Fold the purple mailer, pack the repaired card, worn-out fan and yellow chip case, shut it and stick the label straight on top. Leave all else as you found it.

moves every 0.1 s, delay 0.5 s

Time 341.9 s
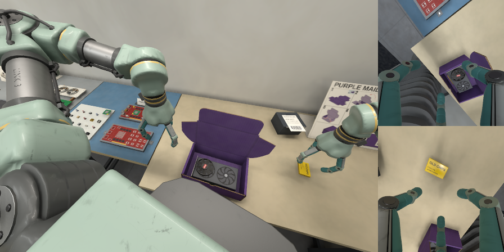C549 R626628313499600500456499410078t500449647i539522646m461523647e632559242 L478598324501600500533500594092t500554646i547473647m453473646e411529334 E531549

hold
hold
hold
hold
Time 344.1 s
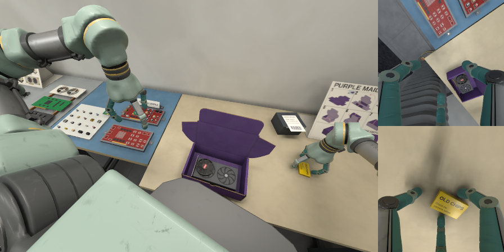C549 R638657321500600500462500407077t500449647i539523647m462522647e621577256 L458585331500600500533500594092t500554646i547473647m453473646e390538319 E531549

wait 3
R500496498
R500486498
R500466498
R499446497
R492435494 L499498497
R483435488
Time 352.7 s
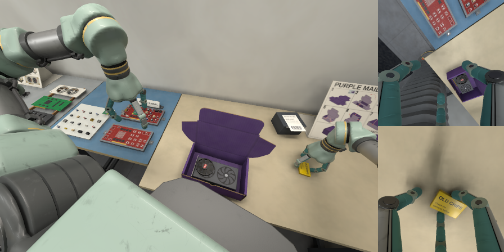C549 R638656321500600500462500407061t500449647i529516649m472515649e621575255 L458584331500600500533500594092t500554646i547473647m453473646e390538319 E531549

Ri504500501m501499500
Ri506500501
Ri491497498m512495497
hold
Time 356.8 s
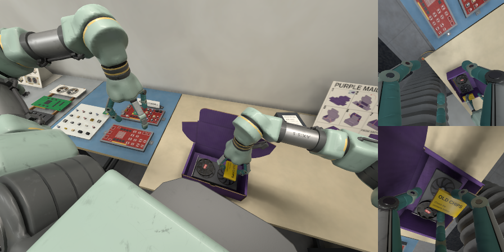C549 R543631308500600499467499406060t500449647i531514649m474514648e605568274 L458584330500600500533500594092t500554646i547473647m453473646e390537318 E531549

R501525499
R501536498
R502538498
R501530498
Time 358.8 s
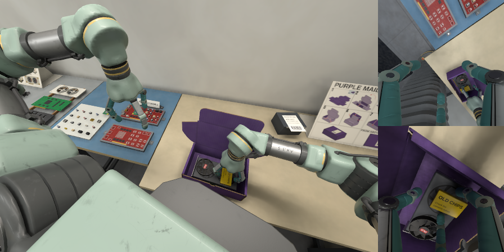C549 R543648308500600500467500406074t500449647i540519649m465519648e603579273 L458584330500600500533500594092t500554646i547473647m453473646e390537319 E531549

hold
Ri497498500
hold
hold
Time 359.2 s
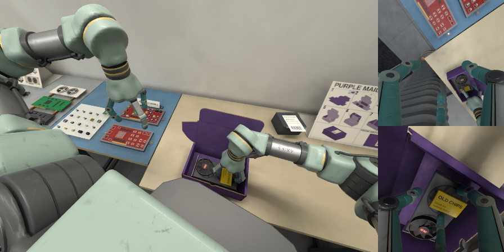C549 R543648308500600500467500406075t500449647i541519650m464520648e603579273 L458584330500600500533500594092t500554646i547473647m453473646e390537319 E531549

hold
Ri499499500
R500496499
R500483499
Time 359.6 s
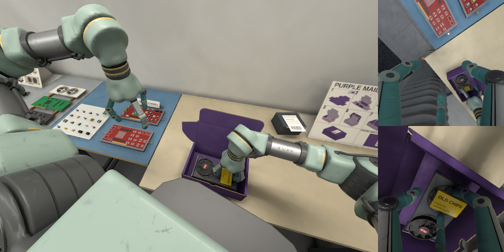C549 R543648308501600500467500406071t500449647i535515650m464520648e603579273 L458584331500600500533500594092t500554646i547473647m453473646e390537319 E531549

R500465498
R499444493m500500499
R498438490m500501499e506465505
R498454490m500501499
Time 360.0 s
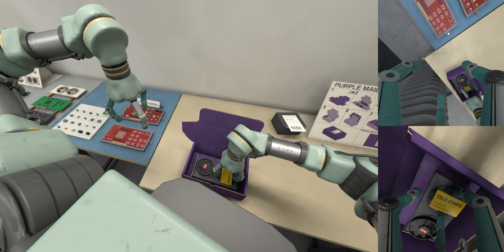C549 R543648308501600500467500406070t500449647i534515650m464520648e603579273 L458584331500600500533500594092t500554646i547473647m453473646e390537319 E531549

R499476494m500501499
hold
hold
R500499499
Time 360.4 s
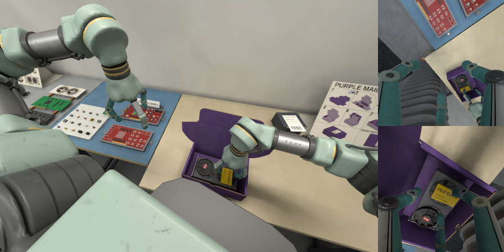C549 R543636307500600500467500406069t500449647i534514650m464520648e604573274 L458584330500600500533500594092t500554646i547473647m453473646e390537319 E531549

hold
B494499504
B481496514
B465492525
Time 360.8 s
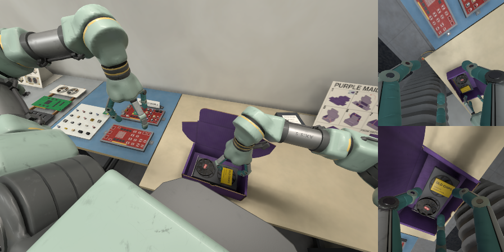C549 R543628306500600500467500406070t500449647i534514650m465520647e605567274 L458584330500600500533500594092t500554646i547473647m453473646e390537319 E531549

B453488534
B448487538
B450487536
B459490529
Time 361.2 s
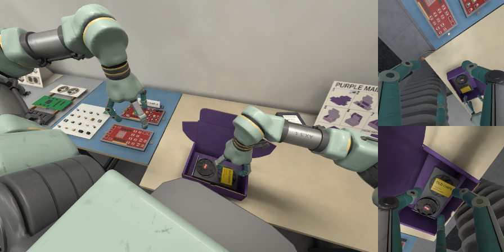C549 R542628305500600499467500406070t500449647i534514650m464520647e605567273 L458585330500600499533501594092t500554646i547473647m453473646e390537319 E531549

B474494518
hold
hold
hold
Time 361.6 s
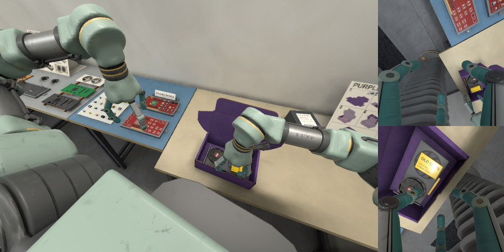C549 R542627305501600500467501406070t500449647i534514650m464520647e607567276 L458584329501600501533499594092t500554646i547473647m453473646e392538322 E531549

hold
hold
hold
hold
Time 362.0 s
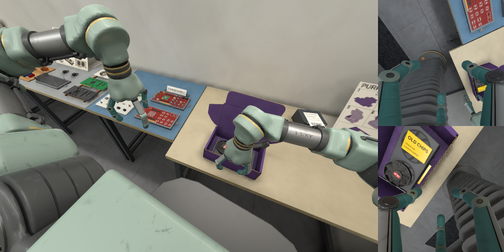C549 R543627308500600500467501406070t500449647i534514650m464521647e606567277 L459584332500600501533499594092t500554646i547473647m453473646e392537322 E531549

hold
hold
hold
hold
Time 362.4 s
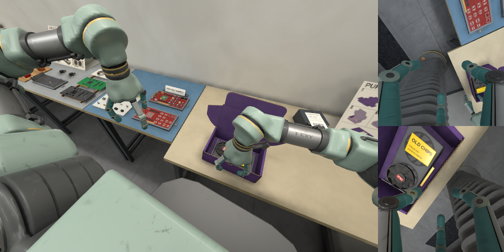C549 R542628305500600500467500406070t500449647i534514650m464521647e605567274 L458584330500600500533500594092t500554646i547473647m453473646e390537318 E531549

hold
hold
E494501
E473507
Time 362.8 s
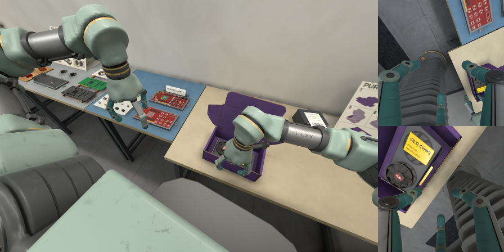C549 R543628306500600500467500406070t500449647i534514650m464520647e605567275 L458584331500600500533500594092t500554646i547473647m453473646e390537319 E531549

E441515
E410524
E393528
E398527
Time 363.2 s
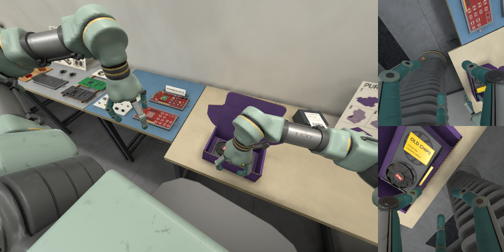C549 R542628306500600500467500406070t500449647i534514650m464521647e605567275 L458584330500600500533500594092t500554646i547473647m453473646e390537319 E531549

E425519
hold
R501499499
hold
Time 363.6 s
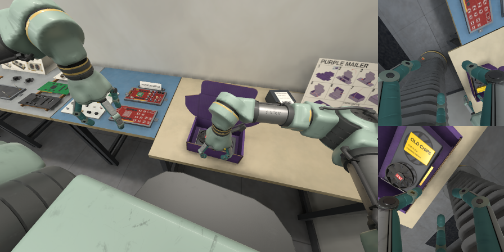C553 R522626314500600500490500400070t500449647i534514650m464521647e591565299 L435583318500600500510500600092t500554646i547473647m453473646e372536290 E517553

hold
hold
hold
Lt500498500i498500499m502501500
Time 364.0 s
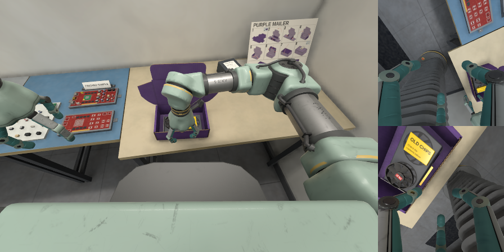C557 R495625318500600500521500402070t500449647i534514650m464521647e565564324 L411581295500600500479500598092t500554646i547473647m453473646e359534249 E499557

Lt500489501i492504500m507504501
Lt500496503i497502502m503502502
Lt500496503i497502502m503502502
Lt500496503i497502502m503502502
Li497502502
Lt500493501i497502502m503502502
Lt500491501i497502502m503502502
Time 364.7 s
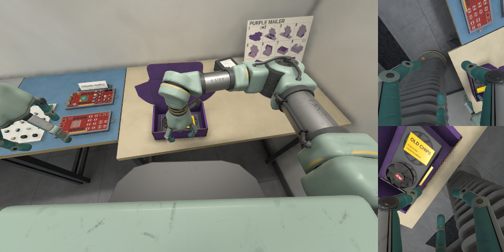C558 R494625318500600500522500403070t500449647i534514650m464521647e564564325 L410581294500600500478500597088t500552647i545474646m454474647e359534247 E498557

Lt500491500i495503501m504502501
Lt500491500i494503501m506503501
Lt500490499i494503500m506503500
Lt500491499i493504500m506503500
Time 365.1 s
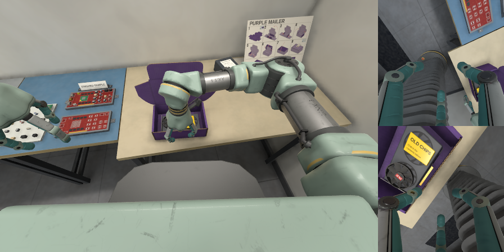C558 R494625318500600500522500403070t500449647i534514650m464520647e564564324 L410581294500600500478500597077t500545650i541477649m459476649e359534247 E498557

Lt500491499i493504500m506504500
Lt500491499i494504500m506503500
Lt500491499i493504499m506503500
Lt500491499i493504499m506503500
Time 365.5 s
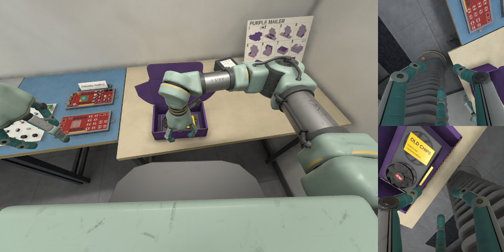C558 R494625318500600500522500403070t500449647i534514650m464521647e564564325 L410581294500600500478500597064t500535651i536479651m462479651e359534247 E498557

Lt500491498i493504499m506504500
L502498499t500492498i494503499m506504499
Li494503499m507504499
Li494503499m507504499
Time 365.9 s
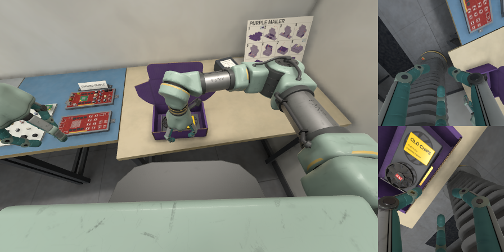C558 R494625318500600500522500403070t500449647i534514650m464521647e564564325 L410581294500600500478500597045t500523650i529484651m469482651e359534247 E498557

Li494504499m506504499
Li494504498m507504498
Li494504498m507504498
Li494503498m507504498
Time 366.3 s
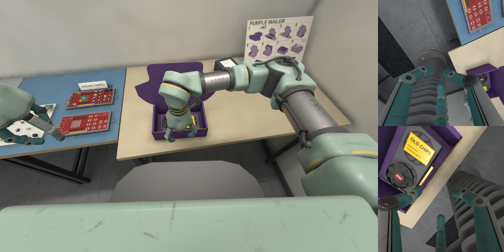C558 R494625318500600500522500403070t500449647i534514650m464520647e564564325 L410581294500600500478500597027t500512648i521488650m476486651e359534247 E498557

Rt500516500i487497498m506496501 Lm506503498
Rt500507504i490500501m505497502
Rt500507504i491499501m505497502
Rt500508503i492497501m506497502
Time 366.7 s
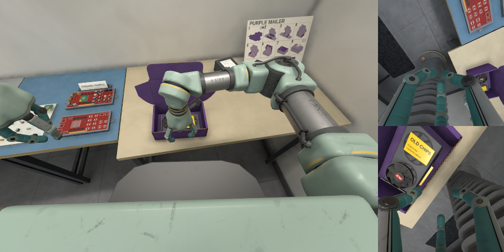C558 R494625318500600500522500403070t500449647i534514650m464520647e564564324 L410581294500600500478500597014t500510647i514492649m484491649e359534248 E498557

Rt500513501i491495499m506497502
Rt500515499i490495498m506497501
Rt500516498i489494497m508496500
Rt500516497m509495499
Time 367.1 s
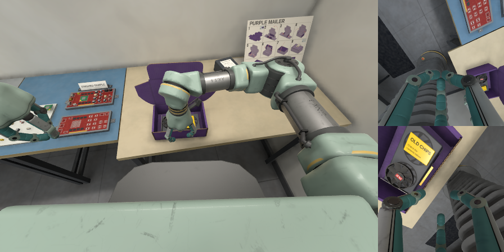C558 R494625318500600500522500403056t500459648i526513649m468518648e564564325 L410581294500600500478500597005t500510647i509495647m491495647e359534248 E498557

Rt500515497i494497498m509495499
Rt500510497m509494498
Rm509494497
Rm508495497
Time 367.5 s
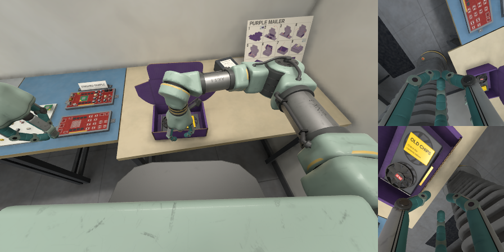C558 R494625318500600500522500403038t500470651i517510649m474515650e564564325 L410581294500600500478500597004t500510647i509495647m491495647e359534248 E498557

Rt500501500
hold
R501495499500498501500t500503500i496497500m504498500 L502500502500498499500t500495500i496502500m504502500
R502475499501490504500t500505500i495497500m504498500 L507506516502490495500t500494500i496503500m504503500
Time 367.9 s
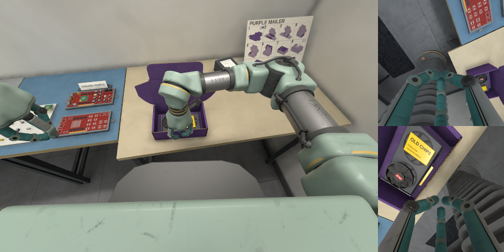C558 R494625318500600500522500403012t500488647i509505647m483510649e564564325 L410581294500600500478500597004t500510647i509495647m491495647e359534248 E498557

R502451499501480509500t500505500m504498500 L512514534503481491500i496503500m504503500
R502433499502472512500t500503498i495497497m504498498 L515520547504474487500t500496498i495503498m505503498
R503426499503469513500t500505498i493496496m506496497 L517522553503471485500t500494497i493504497m507504497
R503425499504468513500m506496497 L517522554502470483500m506504497
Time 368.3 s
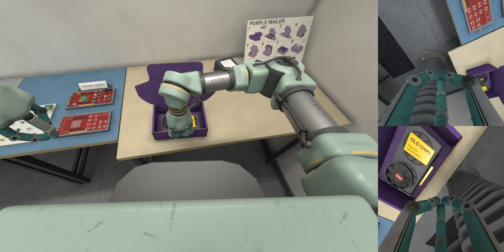C558 R494625318500600500522500403004t500490647i509505647m491505646e564564325 L410581294500600500478500597004t500510647i509495647m491495647e359534248 E498557

R503425500506468513500t500505498 L517522555501470483500t500494497i493504496m507504496
R503429509507466514500m506497497 L517523554500470482500i494504496m506504496e507504527
R504435521509465515500 L517523554499471482500e509505530
R505450540511465515500 L517523555498471482500e510506531
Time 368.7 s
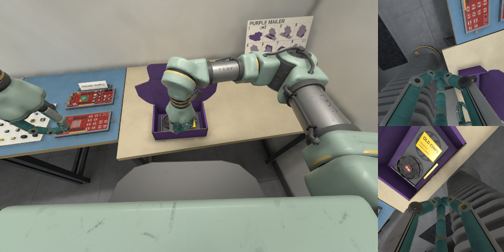C557 R494613318493600501539503408000t500493647i506504648m493504647e569556325 L413585303508600503462500592000t500507648i507496648m493496648e360534252 E498557

R506465556512467515500 L517523555497472481500
R507478567513469514500 L517523556496472481500
R507484572514470513500 L517523555495473480500
R507487572515471513500 L517523555493473479500
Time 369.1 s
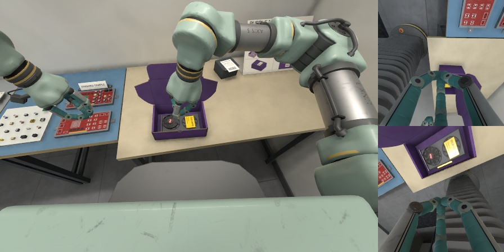C558 R494588318478597501568517429000t500493647i506504648m493504647e577542323 L419593321525596509434510574000t500507648i506496648m494496648e362535260 E498557

R506490571516472513500t500504498 L518522553492474479500
R500501566515476511500 L524520549492477481500t500495497
R495512558513481509500 L530516541494482484500m506503496
R494515539 L525510527496488490500i494503497m506503497
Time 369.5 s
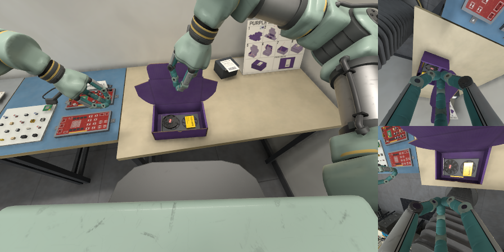C558 R495574335461592501585537463000t500493647i506504648m493504647e585538321 L425601340541590516418528549000t500507648i506496647m494496647e365538270 E498557

R497509519505495503500
hold
R501498498 L502498498
hold
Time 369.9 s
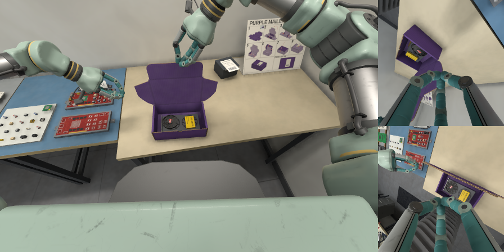C558 R496571359448585501585552498000t500493647i506504648m493504647e584540321 L432608358555581522417551521000t500507647i506496647m494496647e371545281 E498557

R501499499500500500500
hold
hold
hold
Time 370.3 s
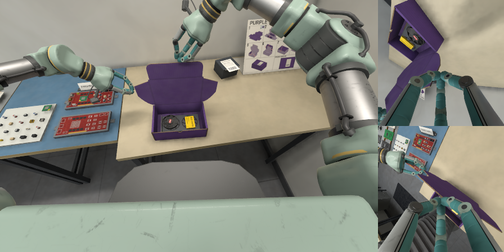C558 R494575368444583501582556510000t500493647i506504648m493504647e580543322 L438611364559576525420559510000t500507647i506496648m494496647e375548286 E498557

R501504500499499500500t500503498
R500510502
R500513502
R500511500
